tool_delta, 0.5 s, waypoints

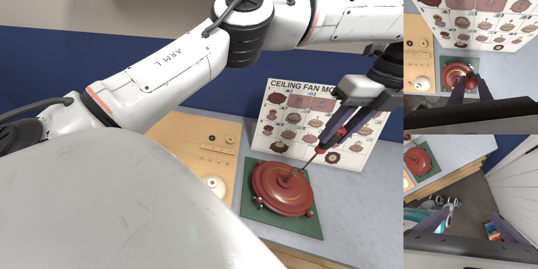R 401 98 -236, 0 100 0, 65 0 -76, 128. L 356 299 278, 0 100 0, 100 0 -6, 31. Base. Head 49 46. Camera 527, 0 72 70, 100 0 0

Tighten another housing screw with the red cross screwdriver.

R500500500 L499500506500500514469 E499500
